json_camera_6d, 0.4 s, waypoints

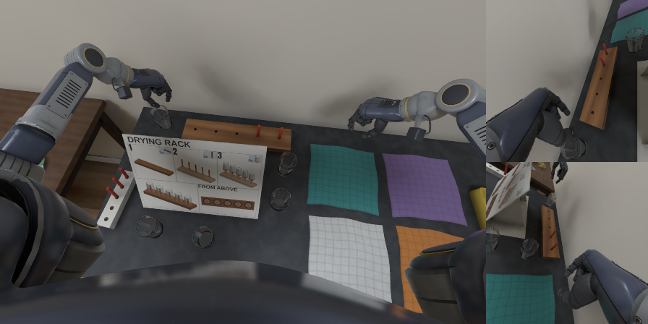R 345 -92 653, 1 43 90, -76 -58 28, 14, tips 15 26 124, 15 68 126, 6 44 74, -10 40 66, -21 39 59. L -268 -200 725, 1 43 90, -77 58 -27, 13, tips 15 -27 124, 15 -66 125, 6 -44 74, -10 -40 66, -22 -39 60. Base. Head 6 64. Camera 800, 0 -43 -90
{"right": {"position": [0.345, -0.092, 0.653], "rotation": [-0.647, 0.690, -0.325, -0.763, -0.581, 0.284], "gripper": 0.014, "thumb": [0.015, 0.026, 0.124], "index": [0.015, 0.068, 0.126], "middle": [0.006, 0.044, 0.074], "ring": [-0.010, 0.040, 0.066], "little": [-0.021, 0.039, 0.059]}, "left": {"position": [-0.268, -0.200, 0.725], "rotation": [0.635, 0.694, -0.340, -0.773, 0.576, -0.266], "gripper": 0.013, "thumb": [0.015, -0.027, 0.124], "index": [0.015, -0.066, 0.125], "middle": [0.006, -0.044, 0.074], "ring": [-0.010, -0.040, 0.066], "little": [-0.022, -0.039, 0.060]}, "base": [0.000, 0.000, 0.000], "head": [0.101, 1.120]}

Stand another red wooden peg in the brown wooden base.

{"right": {"position": [0.345, -0.092, 0.653], "rotation": [-0.647, 0.690, -0.325, -0.763, -0.581, 0.284], "gripper": 0.014, "thumb": [0.015, 0.026, 0.125], "index": [0.015, 0.067, 0.126], "middle": [0.006, 0.044, 0.074], "ring": [-0.010, 0.040, 0.066], "little": [-0.022, 0.039, 0.059]}, "left": {"position": [-0.396, -0.176, 0.713], "rotation": [0.684, 0.657, -0.317, -0.729, 0.615, -0.299], "gripper": 0.013, "thumb": [0.015, -0.026, 0.125], "index": [0.015, -0.066, 0.125], "middle": [0.006, -0.044, 0.073], "ring": [-0.010, -0.040, 0.066], "little": [-0.022, -0.039, 0.060]}, "base": [0.000, 0.000, 0.000], "head": [0.101, 1.119]}
